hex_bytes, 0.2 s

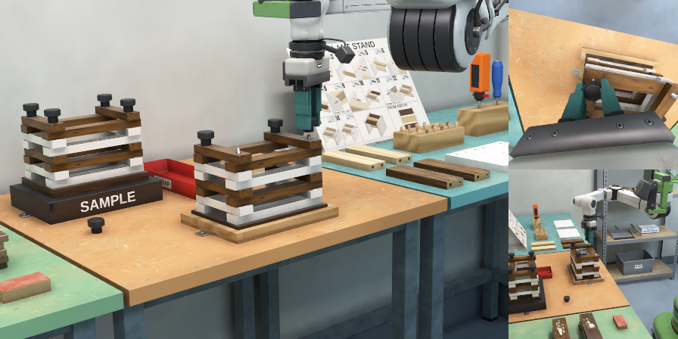R 95 291 1593, 0 100 0, -51 0 -86, 28. Base. Camera 1280, -1 23 97, 100 3 0

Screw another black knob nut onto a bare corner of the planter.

7FC80181F800800800FF4800800800
